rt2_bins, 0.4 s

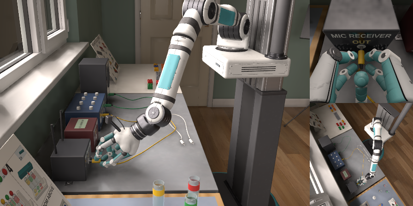R 653 414 786, 75 -9 -66, -59 -53 -61, 26, tips 0 -26 147, 23 -8 147, 9 13 146, 12 -17 93, -16 -5 147. Base. Camera 625 1409 1357, -14 -93 -35, -99 14 1

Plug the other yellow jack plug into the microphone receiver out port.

0 128 128 128 128 128 128 222 128 128 128 128 128 128 123 122 127 128 128 128 136 130 127 128 128 128
